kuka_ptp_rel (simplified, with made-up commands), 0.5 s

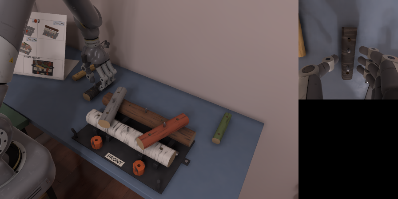R joints -6 35 16 102 -30 53 105, 584 164 54, 0 -4 -100, 3 -100 4, 52, tips 0 -39 176, 30 37 178, 0 37 178, -30 37 178. Torso joints 725. Base. Camera -12 -451 640, 67 39 -64, 53 -85 3

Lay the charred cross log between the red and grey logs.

PTP_REL {A1 -0.56, A2 2.08, A3 -0.80, A4 0.43, A5 0.14, A6 -2.99, A7 1.48}
GRIP(51.9)
